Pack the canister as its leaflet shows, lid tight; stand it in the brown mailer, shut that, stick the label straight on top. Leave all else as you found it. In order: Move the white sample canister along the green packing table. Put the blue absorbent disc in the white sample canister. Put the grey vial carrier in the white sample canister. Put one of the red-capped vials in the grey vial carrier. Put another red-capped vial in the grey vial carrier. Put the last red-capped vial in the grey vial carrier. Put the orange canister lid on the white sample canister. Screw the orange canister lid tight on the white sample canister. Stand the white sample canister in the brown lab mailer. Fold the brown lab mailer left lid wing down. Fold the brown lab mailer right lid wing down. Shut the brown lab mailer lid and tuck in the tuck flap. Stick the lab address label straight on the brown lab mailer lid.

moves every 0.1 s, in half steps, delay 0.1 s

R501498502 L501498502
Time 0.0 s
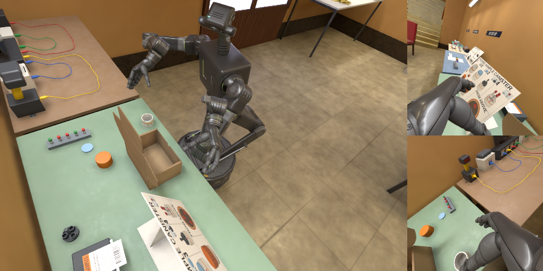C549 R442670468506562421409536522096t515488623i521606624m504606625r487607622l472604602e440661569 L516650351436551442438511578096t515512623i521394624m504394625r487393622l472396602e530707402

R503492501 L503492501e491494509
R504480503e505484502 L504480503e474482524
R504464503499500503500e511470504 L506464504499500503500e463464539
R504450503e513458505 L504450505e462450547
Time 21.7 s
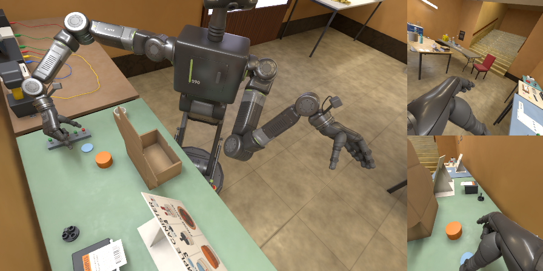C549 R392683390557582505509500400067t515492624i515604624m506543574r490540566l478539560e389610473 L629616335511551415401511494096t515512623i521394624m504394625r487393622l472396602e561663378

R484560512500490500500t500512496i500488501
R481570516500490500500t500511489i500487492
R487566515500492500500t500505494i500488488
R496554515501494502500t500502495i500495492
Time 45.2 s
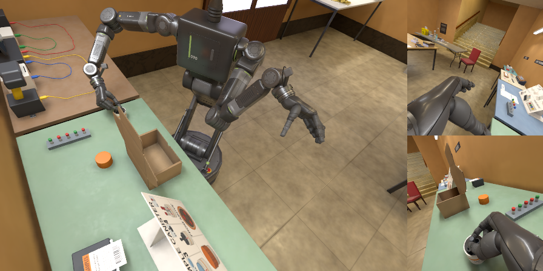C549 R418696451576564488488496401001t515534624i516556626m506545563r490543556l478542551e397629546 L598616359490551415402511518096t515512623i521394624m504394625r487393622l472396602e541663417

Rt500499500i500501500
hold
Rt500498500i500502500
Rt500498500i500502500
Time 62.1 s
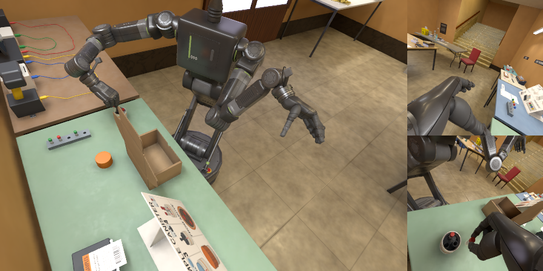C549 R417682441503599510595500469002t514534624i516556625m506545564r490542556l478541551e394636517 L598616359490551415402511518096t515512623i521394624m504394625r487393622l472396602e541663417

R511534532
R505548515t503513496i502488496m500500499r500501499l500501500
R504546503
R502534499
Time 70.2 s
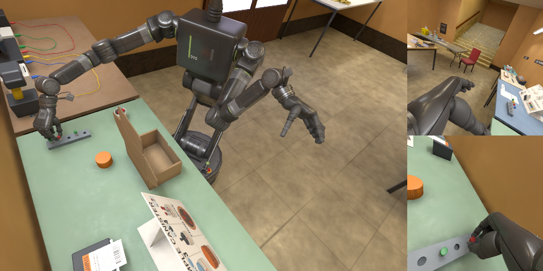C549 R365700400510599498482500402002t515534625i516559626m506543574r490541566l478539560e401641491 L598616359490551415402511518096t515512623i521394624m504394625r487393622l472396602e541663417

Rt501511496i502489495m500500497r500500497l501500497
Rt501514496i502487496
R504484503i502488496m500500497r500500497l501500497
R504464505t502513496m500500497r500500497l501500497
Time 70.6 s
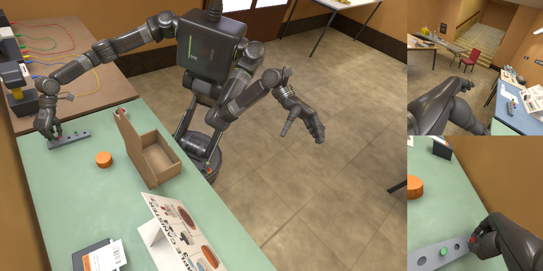C549 R365700400510599498482500402001t515535624i516558625m506544572r490541564l479539557e401641491 L597616359490551415402511518096t515512623i521394624m504394625r487393622l472396602e541663417

R513448518498502501500m500500497
R532444540498506501500m500500497r500500497l500500498
R550450565500510500500m500500497r500500497l500500498e465474609
R563454578499512498500
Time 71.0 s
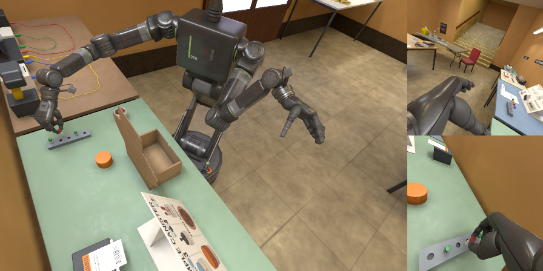C549 R368691405509600497480499402001t515535624i516558626m506544568r490540560l479539554e398639499 L597616359490551415402511518096t515512623i521394624m504394625r487393622l472396602e541663417

R571460586501512497500m500500497r500501497l500501498
R573466585499512498500
R572472583500510500500m500500497
R573476585502510499500
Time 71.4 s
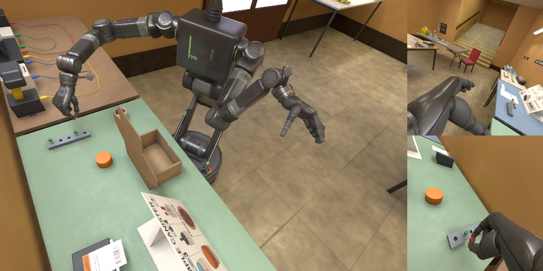C549 R381684422509599496471499404001t515535624i516558626m506544565r490541557l479540552e393632522 L597616359490551415402511518096t515512623i521394624m504394625r487393622l472396602e541663417

R576480586501510497500m500501498r500501499l500501499
R576486586499510498500
R578492585500510500500
R579496584502510499500r499501499l500501500
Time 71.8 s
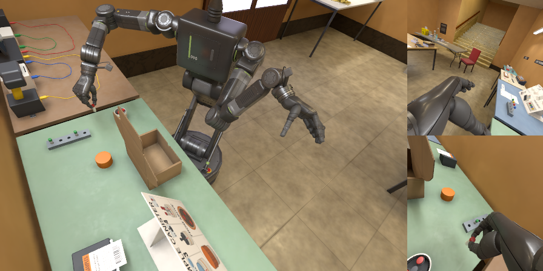C549 R396681439509599495465499406001t515535624i516558626m506545563r490542557l478541551e394622540 L598616359490551415402512518096t515512623i521394624m504394625r487393622l472396602e541663417

R574500578501508497500
R564504565501506497500
R544506546
R524504522500502500500
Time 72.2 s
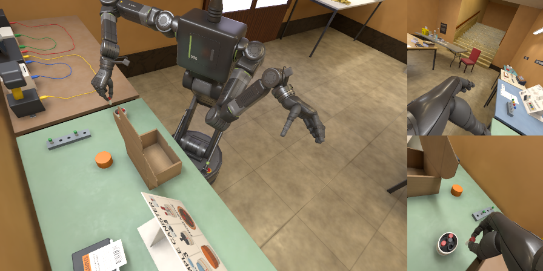C549 R409682454509599495460499409001t515535624i516558626m506545563r490543556l478542551e397611551 L598616359490551415402511518096t515512623i521394624m504394625r487393622l472396602e541663417

hold
hold
R501498497502500499500
hold
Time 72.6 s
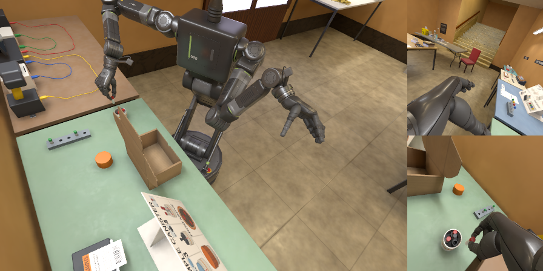C549 R411682455509599495459499409001t515535624i516558626m506545563r490543556l478542551e398609553 L598616359490551415402511518096t515512623i521394624m504394625r487393622l472396602e541663417

hold
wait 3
R499500498
hold
hold
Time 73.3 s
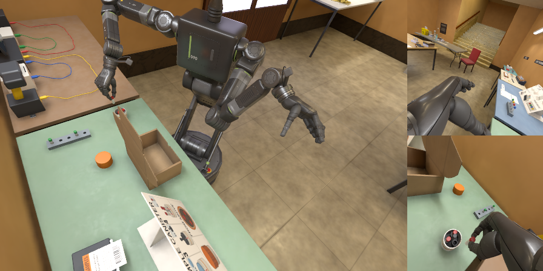C549 R411682455509599495459500409001t515535624i516558626m506545563r490543556l478542551e398609553 L598616359490551415402511518096t515512623i521394624m504394625r487393622l472396602e541663417

hold
R524504489
R542512482
R538532482
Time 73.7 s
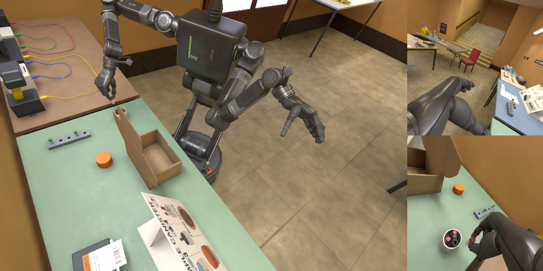C549 R412683455509599495459500409001t515535624i516558626m506545563r490543556l478542551e397610552 L598616359490551415402511518096t515512623i521394624m504394625r487393622l472396602e541663417

R518550491
R505550497
R503536501
R502522499
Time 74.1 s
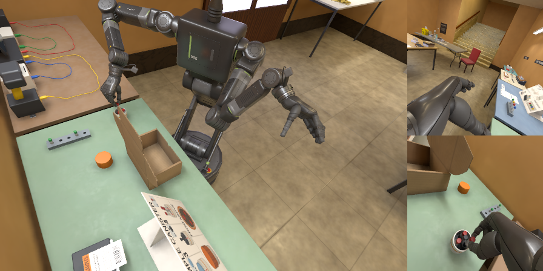C549 R417691453510599496459500409001t515535624i516558626m506545563r490543556l478542551e396617547 L598616359490551415402511518096t515512623i521394624m504394625r487393622l472396602e541663417

R502518499
hold
R502502499
hold
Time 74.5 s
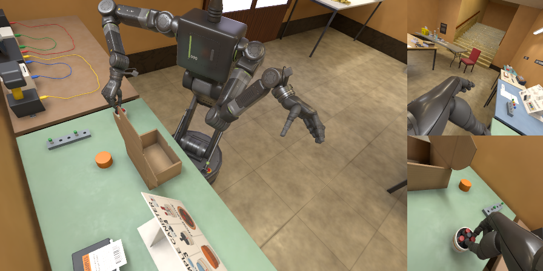C549 R417695453510599495459500409001t515535624i516558626m506545563r490543556l478542551e396619546 L598616359490551415402511518096t515512623i521394624m504394625r487393622l472396602e541663417

hold
R502506499
R502514499
R502512499
hold
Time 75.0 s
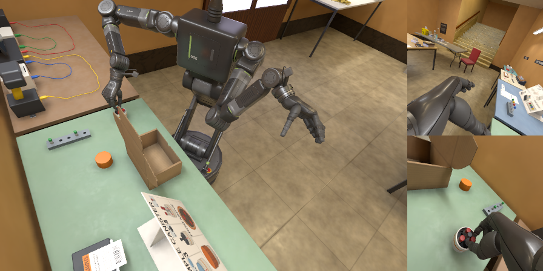C549 R417696453509599495459500409001t515535624i516558626m506545563r490543556l478542551e396620546 L598616359490551415402511518096t515512623i521394624m504394625r487393622l472396602e541663417

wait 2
Rt501506498i501494498
Rt500501500i500499500
Rt500499500i500501500
Rt500498500i500502500
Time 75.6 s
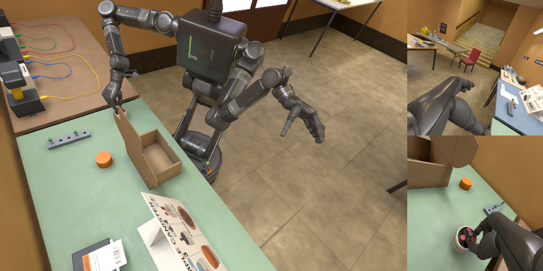C549 R417697453510599495459500409003t515534624i516559626m506545563r490543556l478542551e395620546 L598616359490551415402511518096t515512623i521394624m504394625r487393622l472396602e541663417

Rt500498500i500502500
Rt500498500i499503500
Rt500496500i499505500m500498503r500500503l501498502
Rm500499504r500499504l501498503
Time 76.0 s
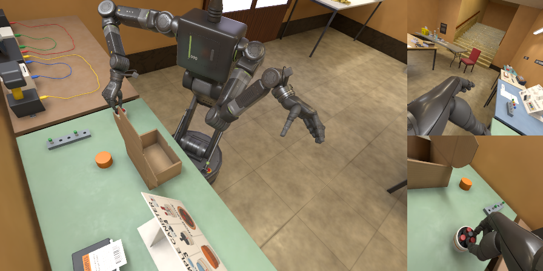C549 R417697453510599495459500409006t515532624i515561626m506545563r490543556l478542551e395620546 L598616359490551415402511518096t515512623i521394624m504394625r487393622l472396602e541663417

Rm500499508r500498507l501498506
Rl500500504
R502492499r500501503l500500502
R502482499m500500502r500500502l500500502
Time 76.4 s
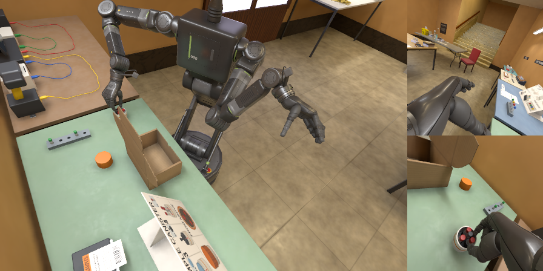C549 R417697453510599495459500409011t515529624i515565626m506543571r490541563l478540557e395620546 L598616359490551415402511518096t515512623i521394624m504394625r487393622l472396602e541663417

R502462495500496500500m500500502r500500502
R500444487500490500500m500500502
R501440464499480503500m500500502l500500502
R501458437499470503500r500499501
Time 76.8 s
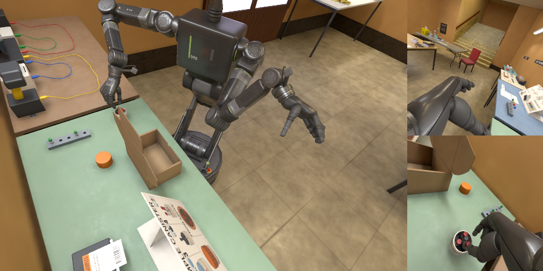C549 R416689451509599496463499407011t515529624i515565626m507543573r490541565l478539558e396618547 L598616359490551415402511518096t515512623i521394624m504394625r487393622l472396602e541663417

R505476418499462503500l501500501e487544440
R505486412500458504500
R506490409500456504500
R506494413500458504500
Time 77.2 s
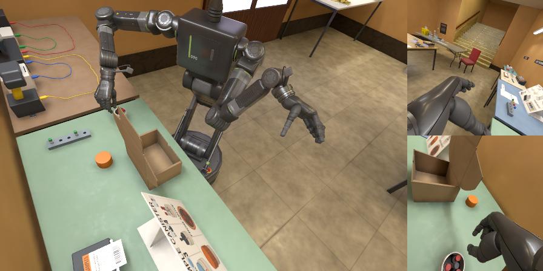C549 R417684435508600498488499401011t515529624i515565626m507543574r490540566l479539560e394625537 L598616359491551415402512518096t515512623i521394624m504394625r487393622l472396602e541663417

R506494415497458504500
R507496417497458504500
R505498418498458505500
R505500418498458505500
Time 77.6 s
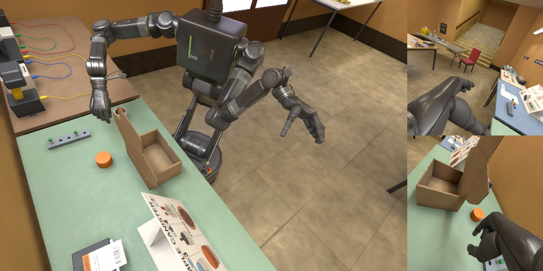C549 R418684418507600499517498402011t515529624i515565626m507543574r490540566l479539560e393633520 L598616359490551415402511518096t515512623i521394624m504394625r487393622l472396602e541663417

R505500418498458505500
R506502420498458505500
R507500421498458505500
R506502424498458505500
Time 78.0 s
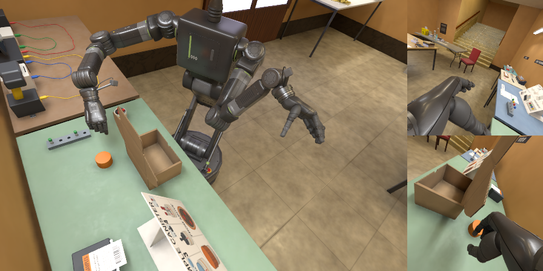C549 R419685402504600500545498411011t515529624i515565626m507543574r490540566l479539560e397638501 L598616359491551415402511518096t515512623i521394624m504394625r487393622l472396602e541663417

R505504422498458505500
R506506424498458505500
R506510429499458503500
R505516431499458503500
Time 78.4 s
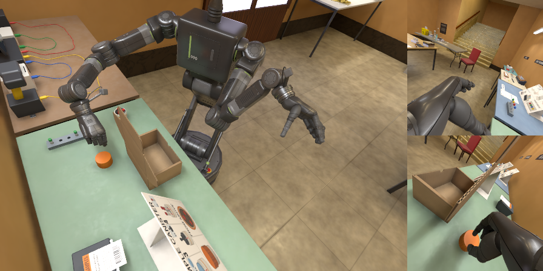C549 R420686386501600500569499427011t515529624i515565626m507543574r490540566l479539560e405639481 L598616359491551415402511518096t515512623i521394624m504394625r487393622l472396602e541663417

R503516450497468504500
R502508477
R497500499499496503500
hold
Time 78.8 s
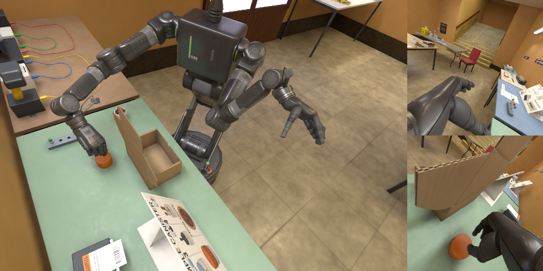C549 R421689377500600500581499441011t515529624i515565626m507543574r490540566l479539560e417636464 L598617359490552415402511518096t515512623i521394624m504394625r487393622l472396602e541663417

R497498504
hold
hold
hold
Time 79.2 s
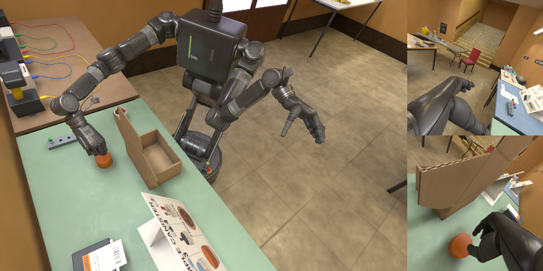C549 R420689378500600500581500441011t515529624i515565626m507543574r490540566l479539560e417636463 L598616359490551415402511518096t515512623i521394624m504394625r487393622l472396602e541663417

hold
R500496504
R501496506
hold
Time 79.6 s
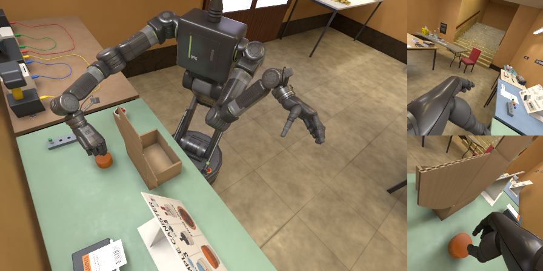C549 R420689378500600500581500441011t515529624i515565626m507543574r490540566l479539560e417636464 L598616359490551415402511518096t515512623i521394624m504394625r487393622l472396602e541663417

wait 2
Rt500499500i500502500m500500501
Rt500491502i500512502m499501510
Rt500476502i503526502m498514535
Rt501468500i507533499m497543547
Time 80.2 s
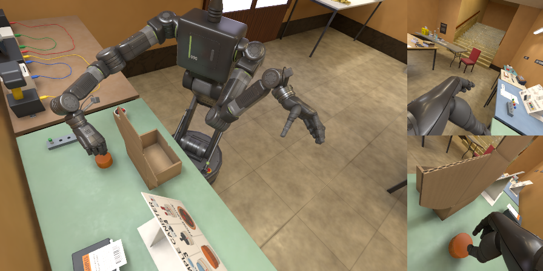C549 R420689378500600500581500441014t515527625i515568626m506543576r490540566l479539560e417636464 L598616359490551415402511518096t515512623i521394624m504394625r487393622l472396602e541663417

Rt501469497i505526497m498557539
Rt500479496i506517496m502549517
Rm503524502
Rt500496499m502511500
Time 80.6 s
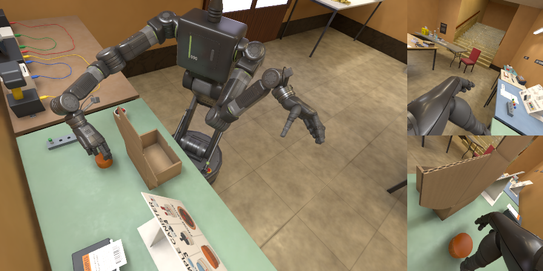C549 R420689378500600500581500441092t515492624i521603625m504596626r490540566l479539560e417636464 L598616359490551415402511518096t515512623i521394624m504394625r487393622l472396602e541663417

Ri501501500
hold
hold
R501502502t500503501m500499500
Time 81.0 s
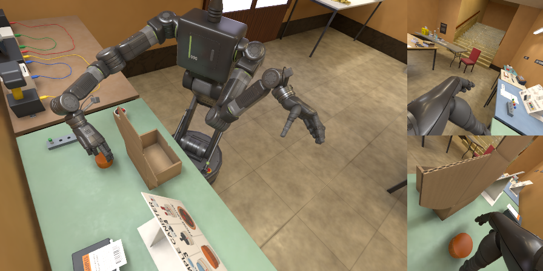C549 R420689378500600500581500441096t515488623i524606624m506607626r490540566l479539560e417636464 L598616359490551415402511518096t515512623i521394624m504394625r487393622l472396602e541663417

R501520502t500510501i500494501m500493499
R501540502t500509501i500489501m500488499
R501552502i500493501m500490500
R501552502t500503500i500495500
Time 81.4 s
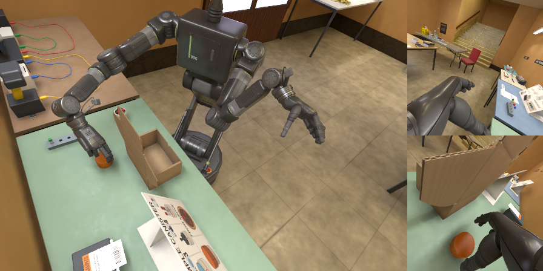C549 R420692378500600500581500441089t515496624i524600625m506600625r490540566l479539560e418638463 L598616359490551415402511518096t515512623i521394624m504394625r487393622l472396602e541663417

R501542502t500506500
R499530503t500501500
R502516504
hold
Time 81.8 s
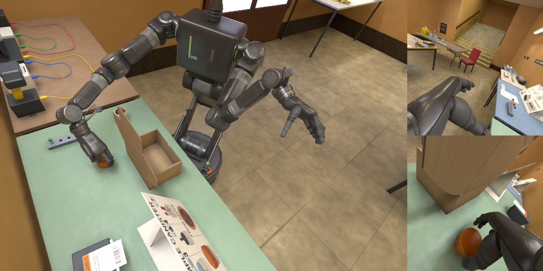C549 R420702378500600500581500441079t515501624i523595625m506595625r490540566l479539560e422640462 L598616359490551415402511518096t515512623i521394624m504394625r487393622l472396602e541663417

hold
hold
Rt500506500i500495500m500495500
hold
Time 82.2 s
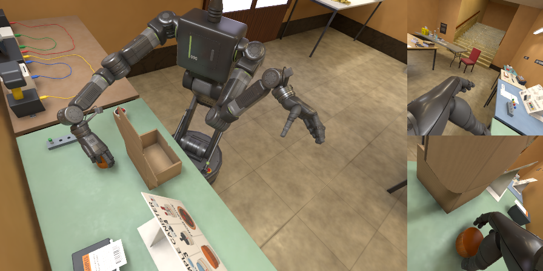C549 R420703378500600500581500441081t515499624i523595625m506595625r490540566l479539560e422641462 L598616359490551415402511518096t515512623i521394624m504394625r487393622l472396602e541663417

Rt500506500m500495500
Rt500506500i500495500m500495500
Rt500506500m500495500
Rt500505500i500495500m500495500
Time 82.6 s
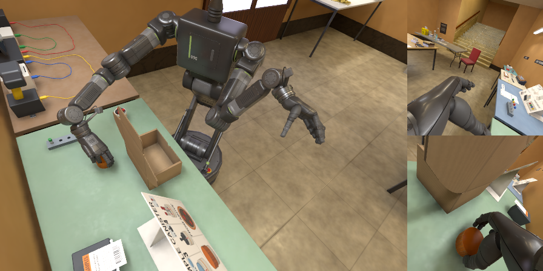C549 R420703378500600500581500441067t515506624i523588625m506588625r490540566l479539560e422641462 L598616359490551415402511518096t515512623i521394624m504394625r487393622l472396602e541663417

Rt500505500i500495500m500495500
Rt500505500i500495500m500495500
Rt500500501i500495500m501500500
Rt500507500i500498500m500497499
Rt501516499i500495500m500494499r500500497l500500497
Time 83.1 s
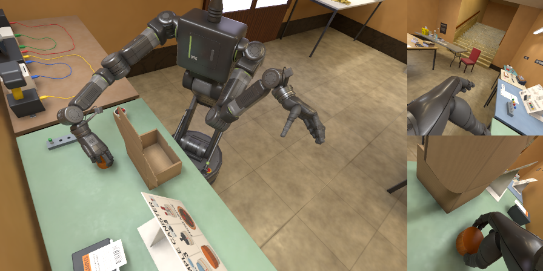C549 R420703378500600500581500441060t515509624i524583626m506584626r490540566l479539560e422641462 L598616359490551415402511518096t515512623i521394624m504394625r487393622l472396602e541663417

Rt501523497i499492499m500490498
R501486502i499491499r500500497l501500497
R501464502t501521497i499489499m500489498r500500497l501501498
R494440507m500488498l501501498e471478518
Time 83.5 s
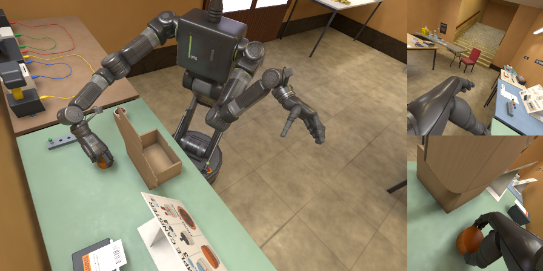C549 R420702378500600500581500441057t515511624i524583625m506584625r490540563l479539557e421641462 L598616359490551415402511518096t515512623i521394624m504394625r487393622l472396602e541663417

R489424519r500500497l500500498e458472529
R483422526r500500497l500500498
R484430527
R488452521t501521497m500489498r500501497l500501498
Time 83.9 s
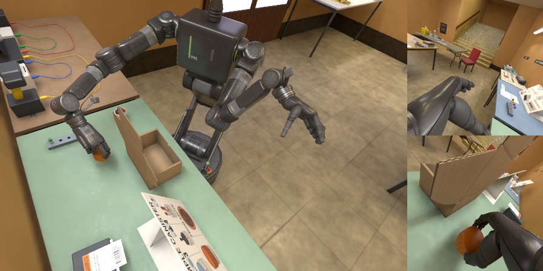C549 R418689381500600500581500441057t515511624i524583625m506583625r490540560l479540554e414636467 L598616359490551415402511518096t515512623i521394624m504394625r487393622l472396602e541663417

R494474511
hold
Rr500501499l500501498
hold
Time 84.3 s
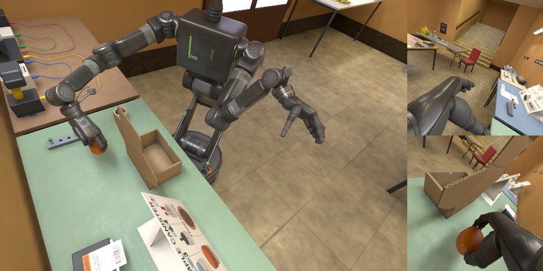C549 R416683383500600500581500441057t515511624i524583625m506583625r490541557l478541552e411635470 L598616359490551415402511518096t515512623i521394624m504394625r487393622l472396602e541663417

hold
Rr500502499
B496498496
B484493484
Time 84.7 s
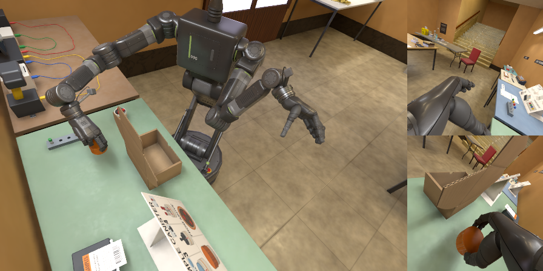C549 R416683383500600500581500441057t515511624i524583625m506583625r490542556l478542551e411635470 L598616359490551415402511518096t515512623i521394624m504394625r487393622l472396602e541663417

B469488469
B458484458
B455483455
B462485462
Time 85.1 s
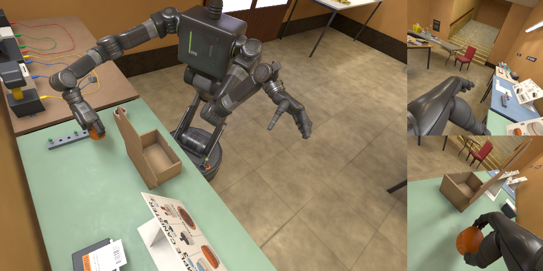C549 R407683408500600500575500434057t515511624i524583625m506583625r490543556l478542551e409635491 L586616367483551416404511527096t515512623i521394624m504394625r487393622l472396602e536663427

B478491478
hold
hold
hold
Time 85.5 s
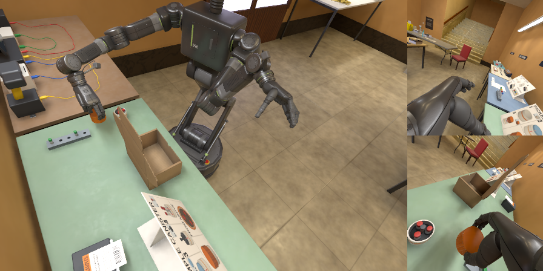C549 R403682424500600499571499430057t515511624i524583625m506583625r490543556l478542551e410634510 L579616374478551417406511532096t515512623i521394624m504394625r487393622l472396602e531663439

hold
hold
hold
hold
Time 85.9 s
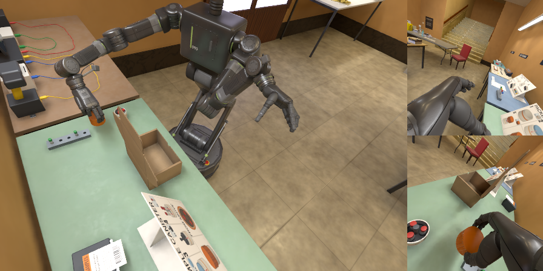C549 R403683423500600500571500430057t515511624i524583625m506583625r490543556l478542551e410635509 L578616372478551417406511532096t515512623i521394624m504394625r487393622l472396602e531663438

hold
hold
hold
hold
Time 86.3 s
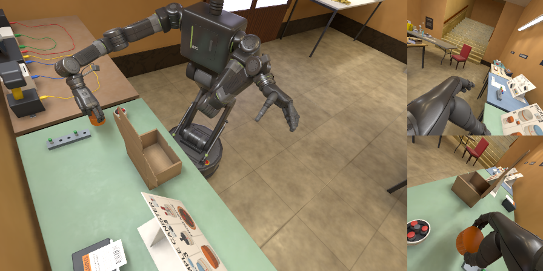C549 R403683423500600500571500430057t515511624i524583625m506583625r490543556l478542551e410635509 L578616372478552417406511532096t515512623i521394624m504394625r487393622l472396602e531663438

hold
Li501500500r500508501l500501501
Li502500500m501500500r500538496l502520507
Lm502500500r502563471l505552499
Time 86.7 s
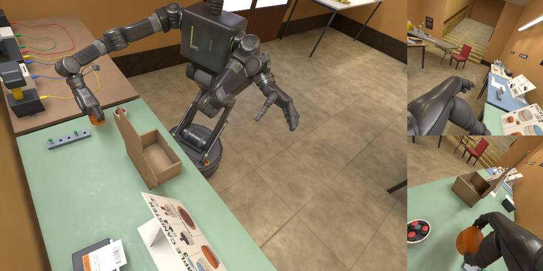C549 R403683423500600500571500430057t515511624i524583625m506583625r490543556l478542551e410635509 L578616372478551417406511532096t515512623i522394624m504394625r487398622l472397603e531663438

Li502500500r502555450l507563472
Lr502528451l505543452
Lr501506472
Ll500500481
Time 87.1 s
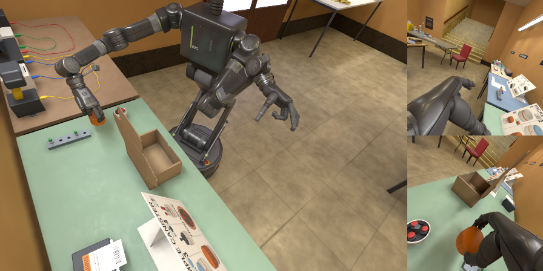C549 R403683423500600500571500430057t515511624i524583625m506583625r490543556l478542551e410635509 L578616372478551417406511532096t515512623i524395624m506394625r489460572l479463571e531663438

Lr500499497
R504498503500498500500 L487504500500504500500t500495501i500508501m500506500r500499498l501500498e508512507
R508498507500492500500 L460514495500512500500t500490501m500511500e523532516
R512496512500486500500 L432524492502520499500t500492501i500507501m500505500e541550525
